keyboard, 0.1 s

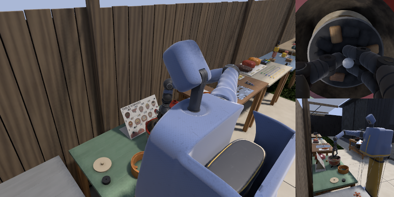R 154 974 1240, -7 100 1, -47 -4 88, 0, tips 0 -12 175, 15 5 177, -15 13 178. Base. Camera 1211, 2 51 86, 100 -3 0

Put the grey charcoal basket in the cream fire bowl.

> f18 s1
